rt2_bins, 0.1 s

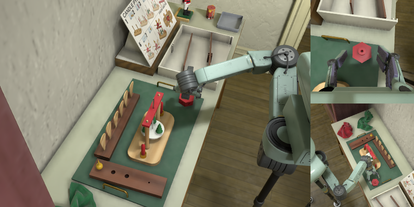R 508 -395 864, -8 -57 -82, -99 13 0, 81. Base. Camera 589 618 1910, 4 -66 -75, -100 -9 3

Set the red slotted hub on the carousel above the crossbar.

0 129 126 123 128 128 128 82 128 128 128
